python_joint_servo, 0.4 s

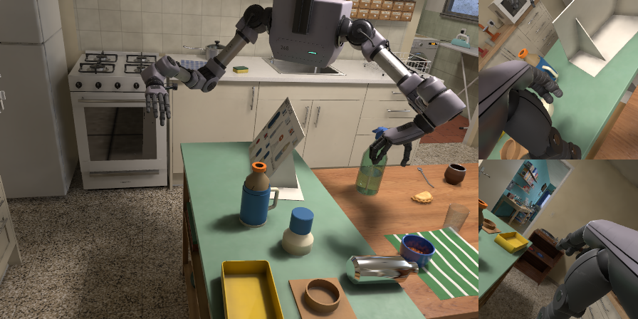R joints 21 29 96 77 -60 -44, 619 -281 1080, 41 40 -82, 58 58 57, 96, tips 15 -13 123, 26 104 125, 5 106 125, -16 107 122, -40 103 103. L joints 20 56 94 92 -98 -63, 457 460 1083, 0 0 -100, -24 97 0, 72, tips 15 -3 125, 24 -90 126, 5 -90 125, -15 -91 122, -37 -90 109. Torso joints 556. Base. Camera 1597 488 1582, -80 -38 -46, -46 88 8
right.servo_j([0.373, 0.503, 1.668, 1.346, -1.048, -0.764])
right.gripper.move(0.096)
right.move_thumb(0.015, -0.013, 0.123)
right.move_index(0.026, 0.104, 0.125)
right.move_middle(0.005, 0.106, 0.125)
right.move_ring(-0.016, 0.107, 0.122)
right.move_little(-0.040, 0.103, 0.103)
left.servo_j([0.357, 0.974, 1.641, 1.614, -1.707, -1.095])
left.gripper.move(0.072)
left.move_thumb(0.015, -0.003, 0.125)
left.move_index(0.024, -0.090, 0.126)
left.move_middle(0.005, -0.090, 0.125)
left.move_ring(-0.015, -0.091, 0.122)
left.move_little(-0.037, -0.090, 0.109)
torso.move(0.556)
base.move(0.000, 0.000, 0.000)

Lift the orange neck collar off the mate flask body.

right.servo_j([0.372, 0.503, 1.669, 1.345, -1.048, -0.763])
right.move_index(0.026, 0.106, 0.125)
right.move_ring(-0.016, 0.106, 0.121)
right.move_little(-0.039, 0.102, 0.103)
left.servo_j([0.356, 0.976, 1.641, 1.615, -1.707, -1.095])
left.move_index(0.025, -0.090, 0.126)
left.move_middle(0.005, -0.090, 0.126)
left.move_little(-0.038, -0.090, 0.109)
base.move(-0.010, 0.023, -0.083)
